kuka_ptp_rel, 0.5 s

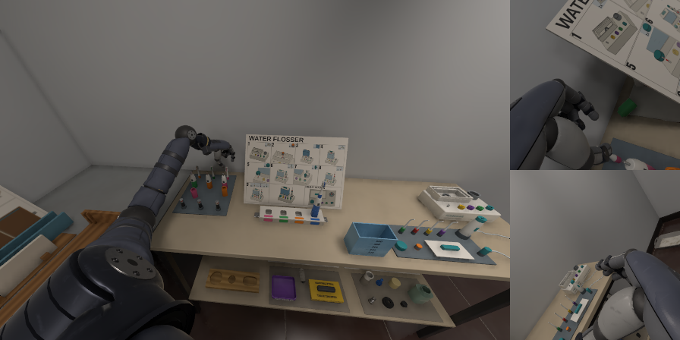R joints -36 31 77 129 99 -57 54, 338 -470 290, 71 67 -21, 69 -72 3, 96, tips 15 -12 123, 21 106 124, 4 106 125, -13 107 122, -28 104 102. L joints 25 53 12 83 68 -74 -28, 573 526 145, 23 -3 -97, -94 26 -22, 21, tips 15 -22 124, 15 -72 126, 6 -44 74, -10 -40 66, -21 -39 59. Torso joints 640. Base. Head 36 36. Camera 121 51 568, 66 47 -59, 58 -81 0

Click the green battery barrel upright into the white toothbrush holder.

R: PTP_REL {A1 -0.01, A2 -0.05, A3 0.05, A4 0.07, A5 0.01, A6 -0.01, A7 0.01}
L: PTP_REL {A1 6.67, A2 -8.85, A3 -9.18, A4 -8.62, A5 -9.96, A6 10.22, A7 2.43}
L: GRIP(19.9)
L: SET_thumb({thumb_x -0.2, thumb_y -1.0, thumb_z 0.0})
